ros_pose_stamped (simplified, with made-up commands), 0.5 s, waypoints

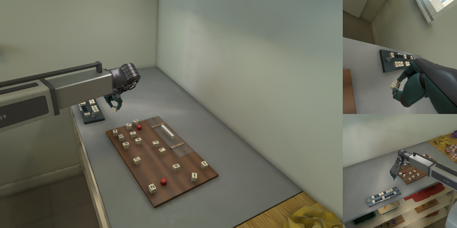R 700 138 73, 23 9 -97, -38 92 -1, 2, tips 15 31 121, 16 64 122, 7 33 70, -8 29 64, -17 31 57. Base. Camera 215 -700 654, 60 59 -54, 72 -69 6
pose: {position: {x: 0.6996, y: 0.1381, z: 0.0735}, orientation: {x: -0.194, y: 0.973, z: 0.021, w: 0.121}}
gripper: {position: 0.0024}
thumb: {thumb_x: 0.0149, thumb_y: 0.0309, thumb_z: 0.1210}
index: {index_x: 0.0160, index_y: 0.0639, index_z: 0.1224}
middle: {middle_x: 0.0066, middle_y: 0.0328, middle_z: 0.0701}
ring: {ring_x: -0.0078, ring_y: 0.0290, ring_z: 0.0644}
little: {little_x: -0.0172, little_y: 0.0311, little_z: 0.0566}
base: {forward: 0.0000, left: 0.0000, turn_left: 0.000}

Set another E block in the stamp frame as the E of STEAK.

pose: {position: {x: 0.6894, y: 0.2926, z: 0.0717}, orientation: {x: -0.493, y: 0.862, z: 0.060, w: 0.103}}
gripper: {position: 0.0000}
thumb: {thumb_x: 0.0168, thumb_y: 0.0438, thumb_z: 0.1166}
index: {index_x: 0.0177, index_y: 0.0512, index_z: 0.1194}
middle: {middle_x: 0.0066, middle_y: 0.0324, middle_z: 0.0706}
ring: {ring_x: -0.0081, ring_y: 0.0280, ring_z: 0.0648}
little: {little_x: -0.0165, little_y: 0.0302, little_z: 0.0581}
base: {forward: 0.0000, left: -0.0001, turn_left: 0.000}
